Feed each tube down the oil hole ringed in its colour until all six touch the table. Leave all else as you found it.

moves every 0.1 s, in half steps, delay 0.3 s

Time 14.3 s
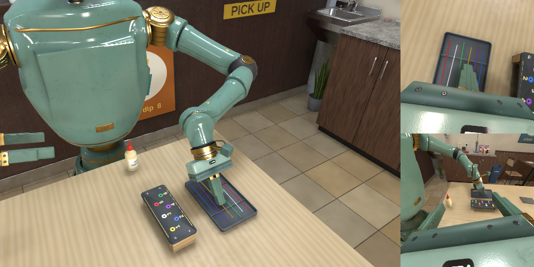C534 R423591371582526551557472423110e324604383 L514648383530583452415500447000e535592472

L499480502
hold
hold
hold
L497486497491488512500
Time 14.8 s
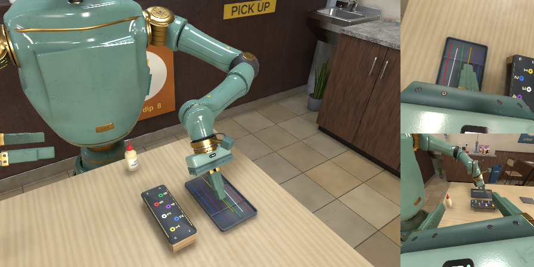C534 R423591371582526551557472423110e324604383 L514643383530583452415500447000e536590472

L494474493482474525500
L485468488474462539500
L478466479468454550500
L470466473469452557500
L467470470474452561500
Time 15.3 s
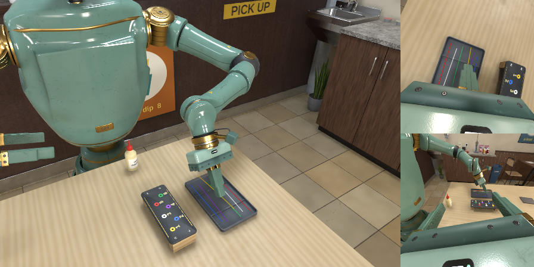C534 R423591371582526551557472423110e324604383 L513638382524582448427480435000e536590474

L465474467479452565500
L463476468483454566500
L461478468489454567500
L460480465493456568500
L458482464499458570500
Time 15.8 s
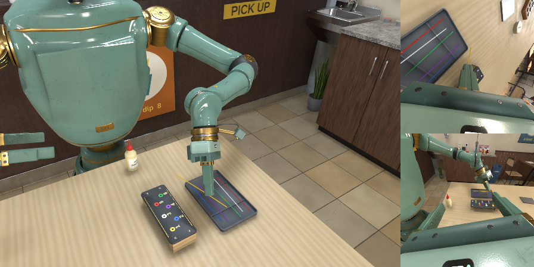C534 R423591371582526551557472423110e324604383 L504630374502578437486438423000e535594474

L457484466505458571500
L457484466511458571500
L457486466516460570500
L457488466521462568500
L459494467523466563500
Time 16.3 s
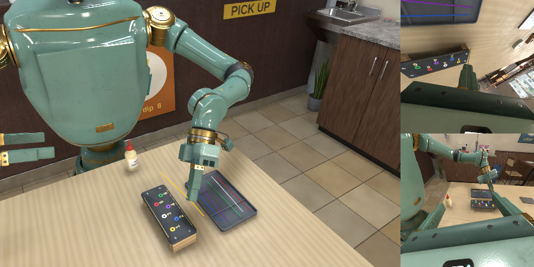C534 R423591371582526551557472423110e324604383 L493626365478574436555455429000e531597467

L469506475518476543500
L482518485509488521500
L491514495503496508500
hold
hold
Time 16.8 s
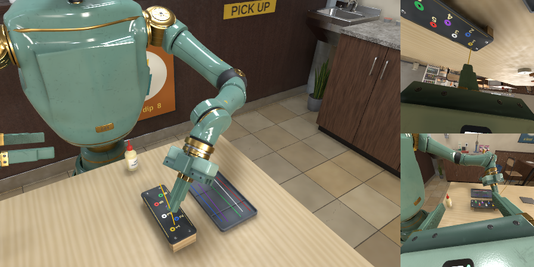C534 R423591371582526551557472423110e324604383 L484626357460570441582499443000e525599459

hold
L502502501
L504504501
L502506501
L501508503
L499510502
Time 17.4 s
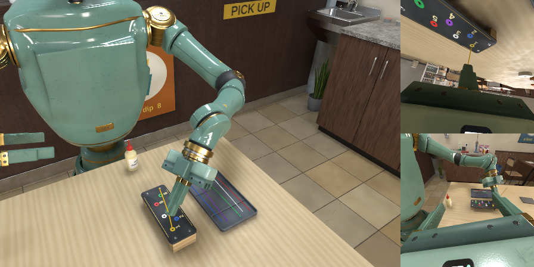C534 R423591371582526551557472423110e324604383 L484627357459570441582500443000e525600459

L501512503
L501520503
L501526503503500499500
L501528503
L502526505504500500500
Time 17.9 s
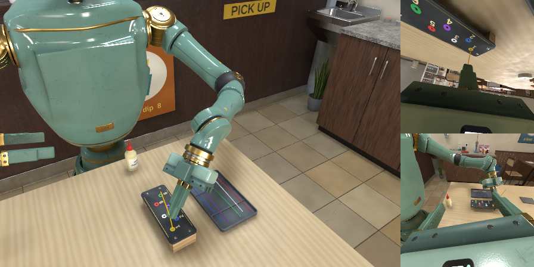C534 R423591371582526551557472423110e324604383 L484630357459570441582500443000e524602460

L500520504
L499512502
hold
hold
hold
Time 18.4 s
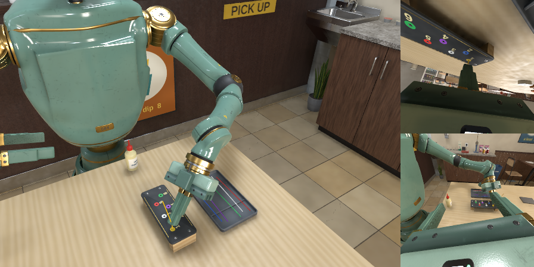C534 R423591371582526551557472423110e324604383 L485637358459571443582502443000e523604460

L501500503500500500513
hold
hold
hold
L505494508499502497500
L518484524495504492500
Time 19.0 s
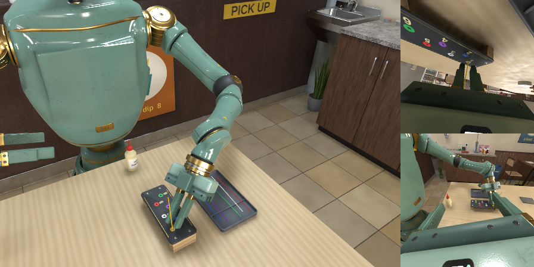C534 R423591371582526551557472423110e324604383 L485638358459571443582502443013e523604460

L535480537488514476500
L545482545481528454500
L549486545477538437500
L548490542477542431500
L547492540482544431500
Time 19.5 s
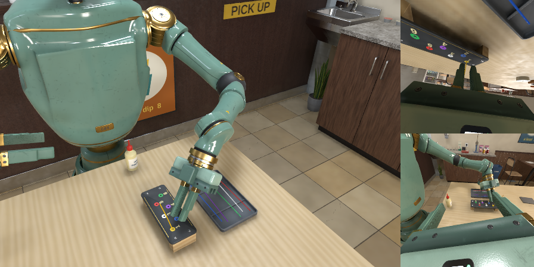C534 R423591371582526551557472423110e324604383 L490635364465573441577487438013e529602468

L548494538489546429500
L546498537496548428495
L543500534500548429500
L541502533504550429500
L541504533510550429500
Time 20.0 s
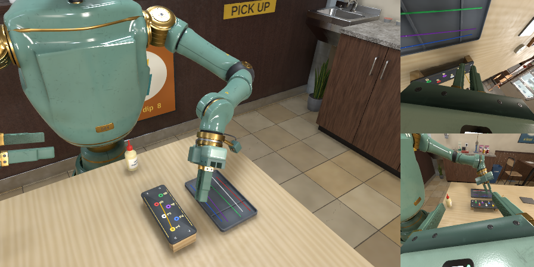C534 R423591371582526551557472423110e324604383 L503633374489576436523440423012e535597478

L539506532516550431500
L537510532522554433500
L536514529529554436500
L532522528532554439500
L524528520529544453500e501488492
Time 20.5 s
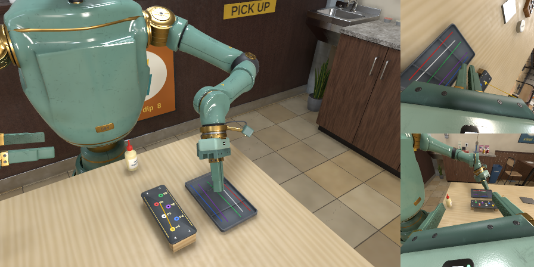C534 R423591371582526551557472423110e324604383 L514634383513580441448455427006e538592481

L516532515520528471500e498496493
L508526507510514487500
L502514505
L499504502
hold
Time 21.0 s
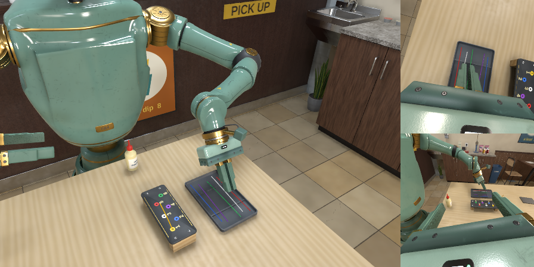C534 R423591371582526551557472423110e324604383 L521642388528583451414499450006e538590480

hold
L500514500
L502528501500498500500
L501528503
L499518502
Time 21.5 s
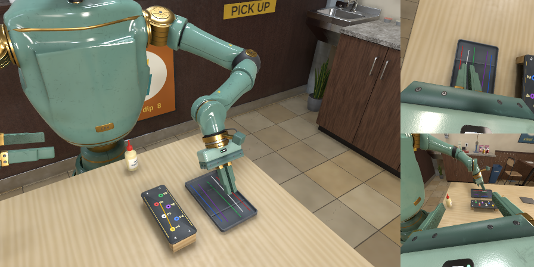C534 R423591371582526551557472423110e324604383 L521644388528583451413500450006e538591480

hold
hold
L500500500500500500494
hold
hold
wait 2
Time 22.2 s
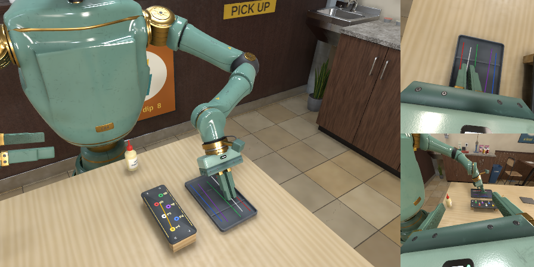C534 R423591371582526551557472423110e324604383 L521648388528583451414500450006e537593480

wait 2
L500492500
L500482500
L500472500
L500470500
L500480500
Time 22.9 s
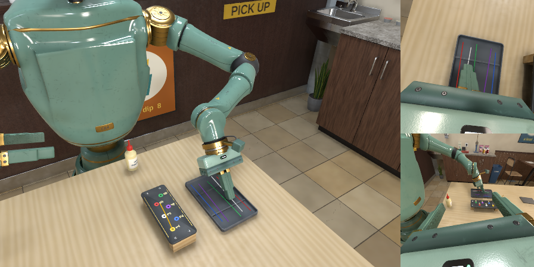C534 R423591371582526551557472423110e324604383 L521647388528583451414500450000e538592480

hold
hold
L496486499491488512500
L489472496482474525500
L476466489475460542500
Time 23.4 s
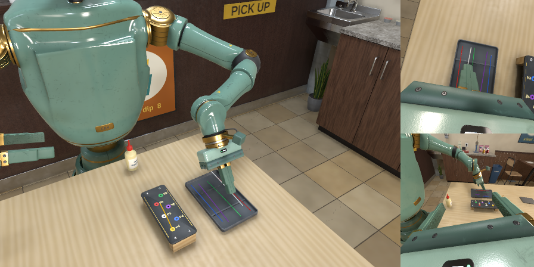C534 R423591371582526551557472423110e324604383 L521643388528583451414500450000e538590480

L464464482471452553500
L457466477471450558500
L454472476474450561500
L449474472480452563500
L447476471485454565500
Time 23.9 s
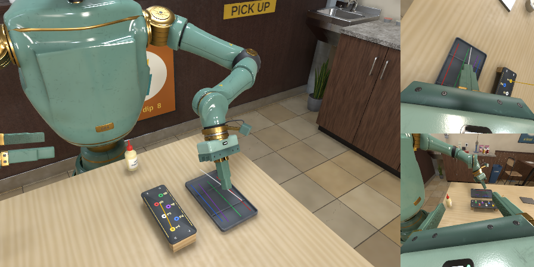C534 R423591371582526551557472423110e324604383 L516635385516581443440463430000e538591482

L446478473491454567500
L444480472495454569500
L442482471499456568500
L441484471506458569500
L441486471511458571500
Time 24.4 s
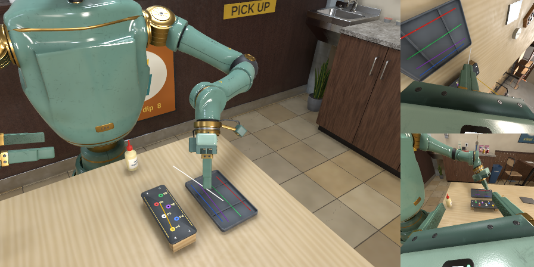C534 R423591371582526551557472423110e324604383 L502629378495577436507436423000e536596478

L441486471514460570500
L441488471521462568500
L446494473525464563500
L459506480518474543500
L473518487508488523500
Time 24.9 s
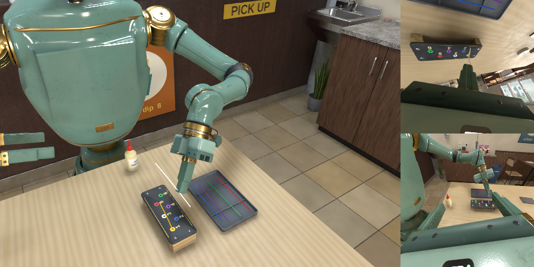C534 R423591371582526551557472423110e324604383 L486625370470572437569470434000e530600469

L489514496503496508500
L496504499
L500498500500500500500
hold
hold
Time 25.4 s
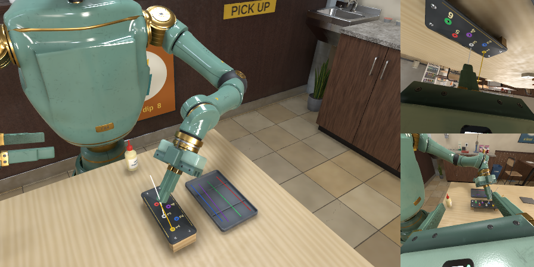C534 R423591371582526551557472423110e324604383 L478627366460570441583500444000e527602465

L501502503
L500506504
L500508504
L499508502
L499510502
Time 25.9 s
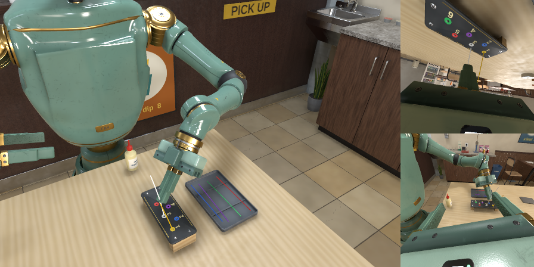C534 R423591371582526551557472423110e324604383 L478627366459570441583500444000e527602466

L500514504
L502520505
L502526505
L500530504
L502528505
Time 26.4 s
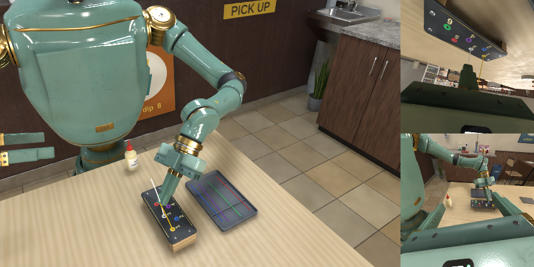C534 R423591371582526551557472423110e324604383 L479631367460570441583500444000e526604467

L501518503
L501510503
L499504502
hold
hold
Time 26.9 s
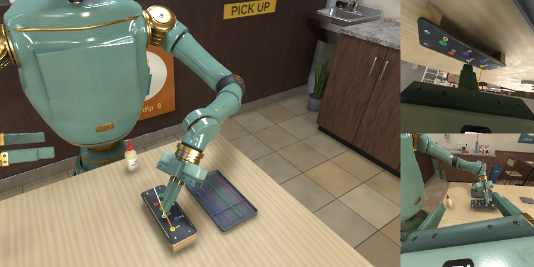C534 R423591371582526551557472423110e324604383 L479637368459570441583500444000e526607468

L500500500502500501513
hold
hold
hold
L505494508497502497500
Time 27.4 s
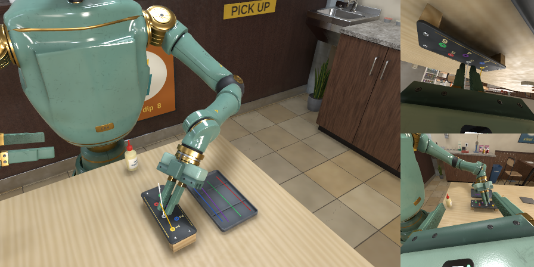C534 R423591371582526551557472423110e324604383 L479638368459570441583501444013e525607468

L517486522495504492500
L530480529489514474500
L538480530479526453500
L542484525477534437500
L541490520480540430500
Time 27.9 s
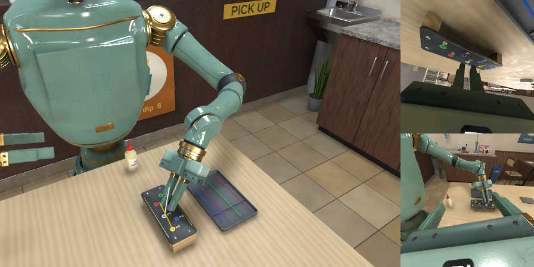C534 R423591371582526551557472423110e324604383 L483635371463571440579490440013e528605472

L538494517485542428500
L537496516490544425500
L537496514495544423495
L534498511501546425500
L532502510509548426500
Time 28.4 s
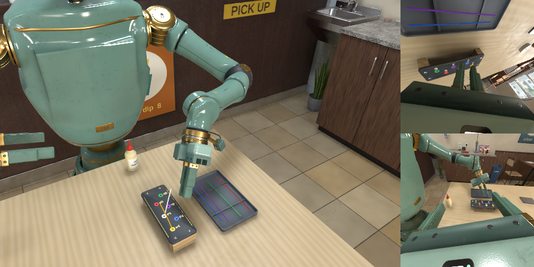C534 R423591371582526551557472423110e324604383 L493633376487575435531441425013e533600476

L531504510515548429500
L529506507520548431500
L528510506526550433500
L524516505530550439500
L521522506535550443500
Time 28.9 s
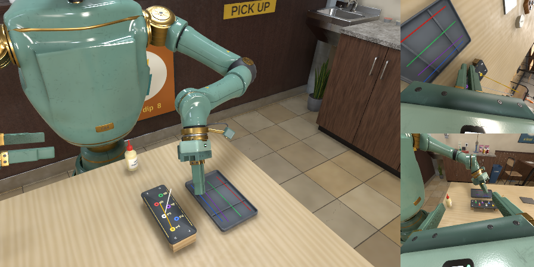C534 R423591371582526551557472423110e324604383 L502634379513579440455451425006e534594472

L516528504531542454500
L509532504519526473500
L506526502508510490500
L501512503503502497500
hold
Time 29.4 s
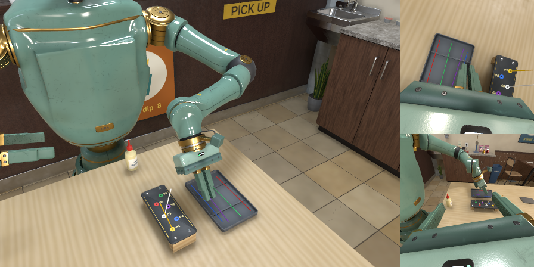C534 R423591371582526551557472423110e324604383 L507641379530582452416498445006e532591465

hold
hold
L503514503
L507528505
L503524503
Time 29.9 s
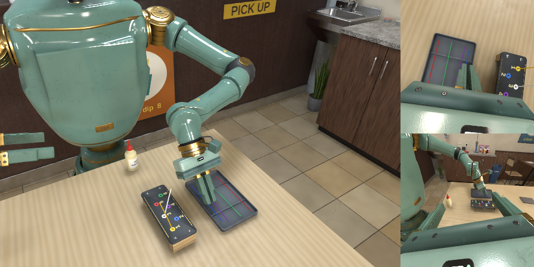C534 R423591371582526551557472423110e324604383 L507643380531582452416500446006e532591465

L499512502
L497508501
L498508499
L500506500
hold
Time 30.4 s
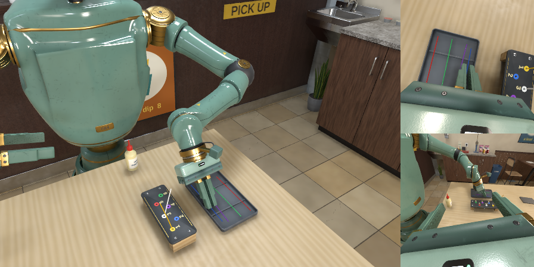C534 R423591371582526551557472423110e324604383 L508648380531582452416500446006e531594466

L499500502500500500494
hold
hold
L500492500
L500484500
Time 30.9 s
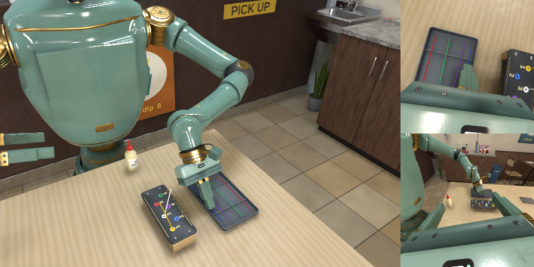C534 R423591371582526551557472423110e324604383 L508648380531582452416500446000e531594466

L500472500
L500470500
L500478500
hold
hold
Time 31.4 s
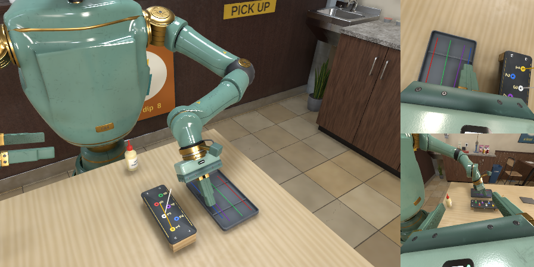C534 R423591371582526551557472423110e324604383 L508644380531582452416500446000e532592466

L499500502
L499498502499498502500
L498488499492490510500
L497476497483478521500
L491468495475466537500
L485466490470456549500e510500523
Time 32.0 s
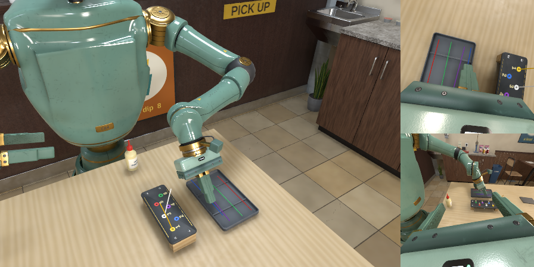C534 R423591371582526551557472423110e324604383 L508642380530582451418496443000e532591466

L482468486469452557500
L477468482472452560500
L475472482477452564500
L475476482483454566500
L473478481488454568500
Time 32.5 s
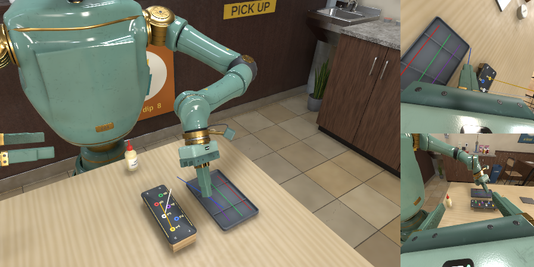C534 R423591371582526551557472423110e324604383 L504633377513579441458450424000e534593471

L471478480492456570500
L469482480499456570500
L469482480504456572500
L467484479510458573500
L465486480516460570500
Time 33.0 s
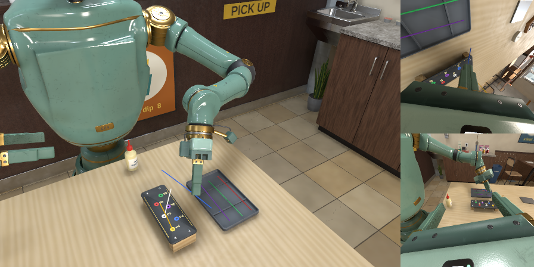C534 R423591371582526551557472423110e324604383 L496627372489575435529440425000e533596472

L467490481521462568500
L469494481522466564500
L476506484518478543500
L487516490509488521500
L493514495503496508500
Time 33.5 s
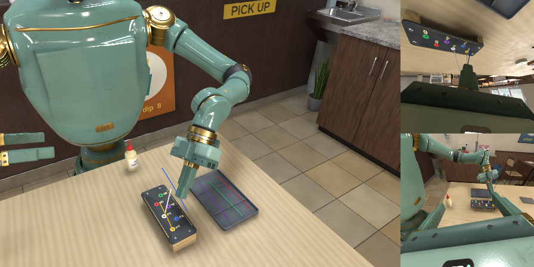C534 R423591371582526551557472423110e324604383 L488624366463571440579490440000e530599467

hold
hold
hold
hold
hold
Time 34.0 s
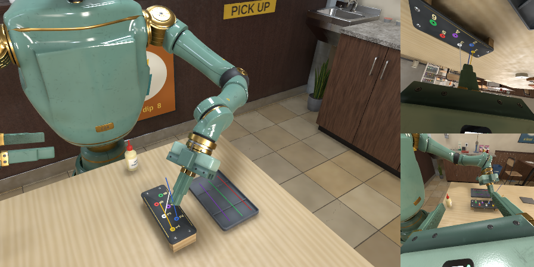C534 R423591371582526551557472423110e324604383 L486627364459570441582500443000e528600466

hold
L498502499
L498506499
L498510499
L500510500
L499510502
L500512504
L502520505498500499500
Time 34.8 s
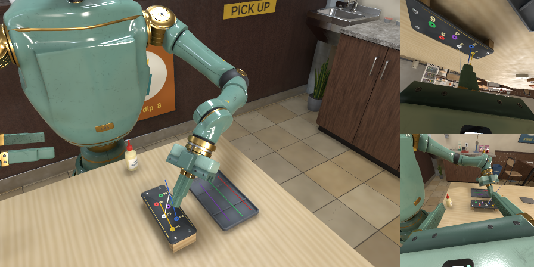C534 R423591371582526551557472423110e324604383 L486629364459570441582500443000e528601466

L502528505497500501500
L502530507497500503500
L502526507495500502500
L502518505
L501512503
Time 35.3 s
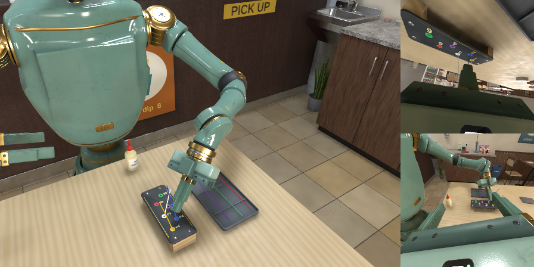C534 R423591371582526551557472423110e324604383 L486635365459569440582500443000e527605468

hold
hold
hold
L499500502500500500513
hold
hold
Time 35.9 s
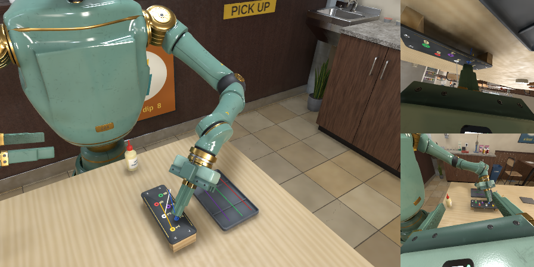C534 R423591371582526551557472423110e324604383 L486638366458567439582499443000e527606470

hold
L501498503
L514490514498502495500
L528482528492506486500
L539480537485518466500
L549482538479528445500
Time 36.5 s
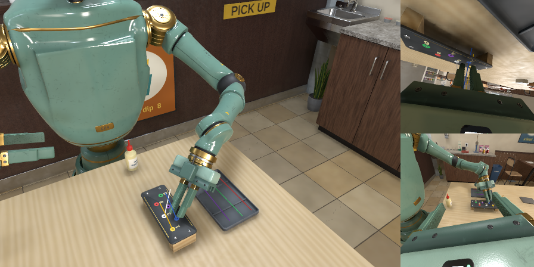C534 R423591371582526551557472423110e324604383 L487638366459567439582499443013e528606471

L553486535479534432500
L553490534483538429500
L552494531488540427500
L551496528493542424495
L549498528501542425500
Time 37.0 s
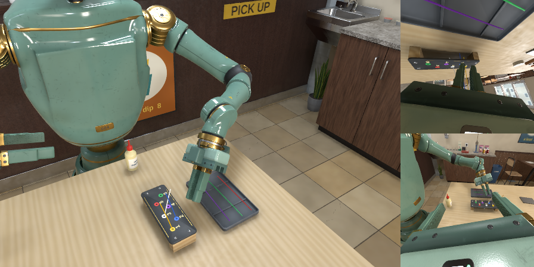C534 R423591371582526551557472423110e324604383 L499633375476571434559457431013e534601481

L548500525507544428500
L546502524511546427500
L544504524517548429500
L543508523524550432500
L541512520530550434500
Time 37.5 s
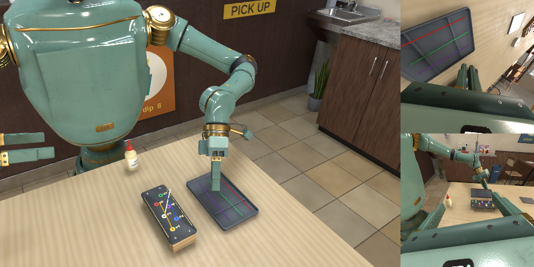C534 R423591371582526551557472423110e324604383 L513633382502577436488437423006e538595485

L538518519533550438500
L534522517534550445500
L525528514528536461500
L513532510517520479500
L505524504507508492500
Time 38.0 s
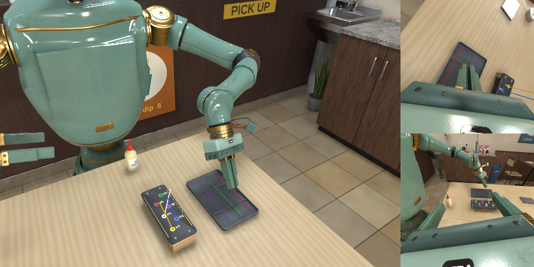C534 R423591371582526551557472423110e324604383 L524637387525582448426482435006e539591482

hold
L497498501500500500500
L497498501
L500500500
L500512500
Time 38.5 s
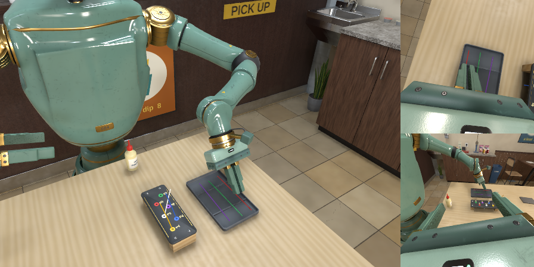C534 R423591371582526551557472423110e324604383 L527643389531583453416500445006e538592481

L498524499500502500500
L500522500
L503514503
L501508503
L501508503
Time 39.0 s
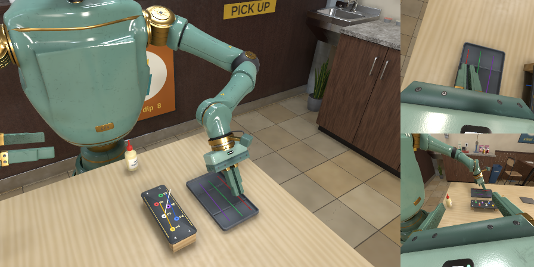C534 R423591371582526551557472423110e324604383 L526646388530583453416500446006e538593481

L499506502
hold
hold
L500502500500500500494
hold
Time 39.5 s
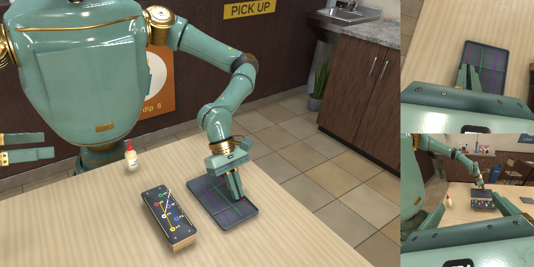C534 R423591371582526551557472423110e324604383 L527648389530583453416500446006e537594482

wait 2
L499500502
L499494502
L500486500
L500476500
L500468500
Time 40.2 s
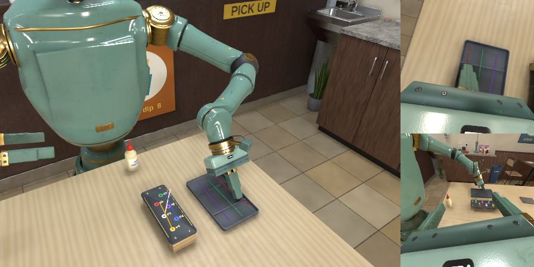C534 R423591371582526551557472423110e324604383 L527648389530583453416500446000e537594482

L500476500
hold
hold
hold
L501498503500490500510
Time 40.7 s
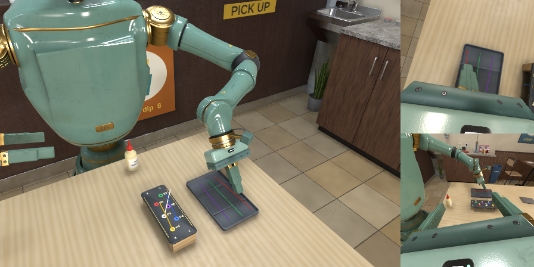C534 R423591371582526551557472423110e324604383 L527643389530583453416500446000e538592482

L503498503498484499508
L501498503498488499500
hold
hold
L500500500
